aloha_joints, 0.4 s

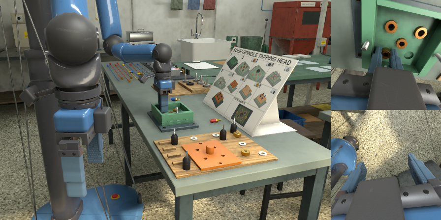R joints 70 27 79 0 -106 -70, 258 -698 156, 0 0 -100, 0 -100 0, 94. L joints -43 3 93 0 -96 63, 356 -39 47, 0 0 -100, 35 -94 0, 20. Torso joints 770. Base. Camera 412 -1112 415, -4 94 -33, 100 4 0
[-0.747, 0.049, 1.630, -0.004, -1.676, 1.099, 0.22, 1.218, 0.474, 1.374, 0.000, -1.848, -1.218, 1.00, 0.770, 0.000, 0.000, 0.000]

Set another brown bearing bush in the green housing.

[-0.748, 0.049, 1.611, -0.003, -1.657, 1.099, 0.38, 1.218, 0.474, 1.374, 0.000, -1.848, -1.218, 1.00, 0.770, 0.000, 0.000, 0.000]
